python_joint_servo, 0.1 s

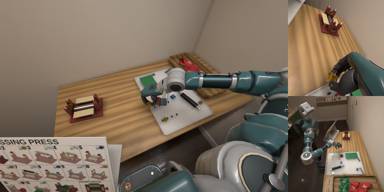R joints 91 80 -105 131 72 -44 13, 412 -184 909, -1 -1 -100, 73 68 -2, 17, tips 14 26 124, 21 58 126, 4 59 125, -13 85 122, -26 84 110. Torso joints 675. Base. Head -23 52. Camera 121 -34 1389, 57 -24 -79, -39 -92 0
arm.servo_j([1.586, 1.393, -1.839, 2.290, 1.261, -0.763, 0.235])
arm.gripper.move(0.017)
arm.move_thumb(0.014, 0.026, 0.124)
arm.move_index(0.021, 0.058, 0.126)
arm.move_middle(0.004, 0.059, 0.125)
arm.move_ring(-0.013, 0.085, 0.122)
arm.move_little(-0.026, 0.084, 0.110)
torso.move(0.675)
base.move(0.000, 0.000, 0.000)
head.move(-0.399, 0.906)

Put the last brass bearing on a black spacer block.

arm.servo_j([1.589, 1.176, -1.793, 2.184, 1.369, -0.764, 0.135])
arm.gripper.move(0.002)
arm.move_thumb(0.016, 0.032, 0.123)
arm.move_index(0.020, 0.052, 0.124)
arm.move_middle(0.004, 0.059, 0.124)
